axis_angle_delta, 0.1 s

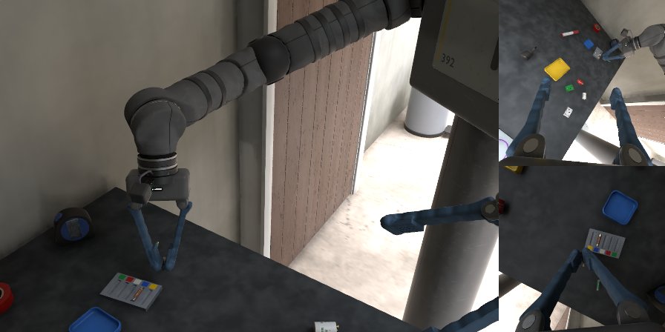R 678 8 57, 10 28 -96, 96 -29 2, 4. L 465 346 265, 55 -49 -67, -35 -87 35, 124. Camera 742 630 647, -28 -79 -54, -94 34 0

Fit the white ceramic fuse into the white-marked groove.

right position: 2.7 0.2 -0.1; rotation: 0.16 -0.06 -0.99 8.7; gripper: 0.4
left position: 0.0 0.0 0.0; rotation: -0.93 -0.30 0.20 0.1
